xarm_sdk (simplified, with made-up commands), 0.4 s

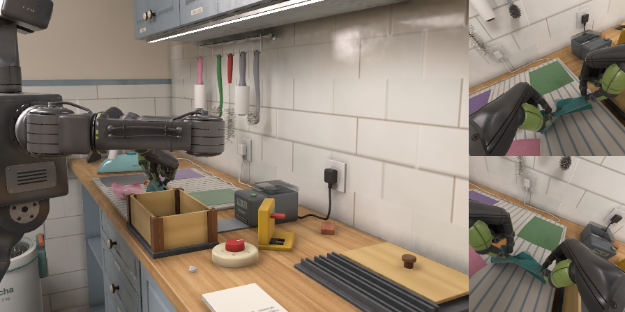R 417 -38 97, 9 33 -94, 96 -27 0, 0, tips 16 41 123, 16 56 124, 7 45 63, -10 43 56, -22 42 51. L 444 57 97, -9 -32 -94, -96 27 0, 0, tips 16 -40 124, 17 -55 125, 6 -45 63, -10 -43 56, -22 -42 51. Base. Camera -303 -1184 406, 65 74 -17, 75 -66 -1
right.set_servo_cartesian([417.4, -38.2, 96.8, -179.9, -19.9, 74.3])
right.set_gripper_position(0)
right.move_thumb(15.5, 41.0, 123.2)
right.move_index(16.2, 55.6, 124.3)
right.move_middle(6.8, 44.8, 63.4)
right.move_ring(-10.2, 42.9, 56.1)
right.move_little(-21.9, 41.9, 51.0)
left.set_servo_cartesian([444.2, 57.2, 97.1, 179.8, -19.4, -105.8])
left.set_gripper_position(0)
left.move_thumb(16.0, -40.0, 123.5)
left.move_index(16.8, -54.7, 124.9)
left.move_middle(6.4, -44.8, 63.4)
left.move_ring(-10.0, -42.9, 56.1)
left.move_little(-21.8, -41.7, 51.1)
base.move(0.0, 0.0, 0.0)

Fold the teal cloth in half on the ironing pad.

right.set_servo_cartesian([390.6, -30.4, 78.2, -179.9, -19.8, 74.3])
right.move_thumb(15.7, 44.8, 122.0)
right.move_index(16.6, 51.1, 122.7)
right.move_middle(6.8, 44.8, 63.5)
right.move_ring(-10.4, 43.2, 56.0)
right.move_little(-21.5, 41.9, 51.0)
left.set_servo_cartesian([418.4, 64.7, 78.7, 179.8, -19.5, -105.8])
left.move_thumb(15.9, -45.2, 121.8)
left.move_index(17.5, -49.6, 122.9)
left.move_middle(6.4, -44.8, 63.5)
left.move_ring(-10.2, -43.2, 56.0)
left.move_little(-21.2, -41.4, 51.4)
base.move(-0.1, 0.1, 0.0)
